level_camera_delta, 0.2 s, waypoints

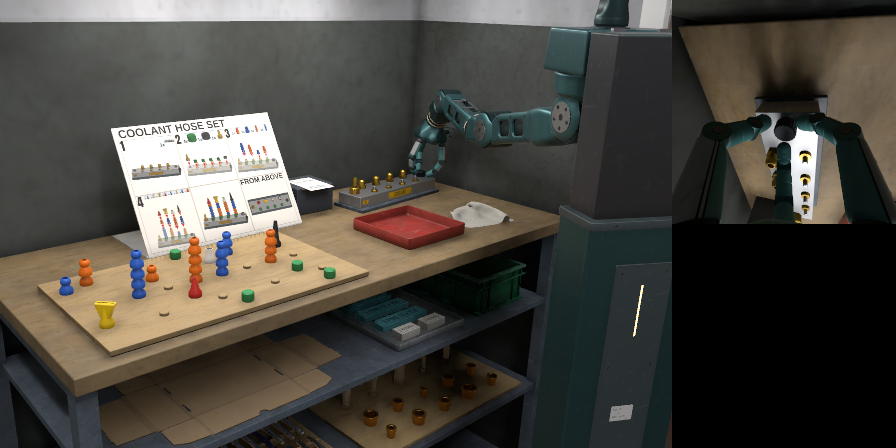R 266 486 2048, -19 98 7, 16 10 -98, 34, tips 0 -26 152, 22 13 152, -22 13 152. Base. Camera 548, 1 31 95, 100 -2 0

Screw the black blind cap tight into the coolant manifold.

R500501499500500500499t500500500i500500500m501500500 B500500500
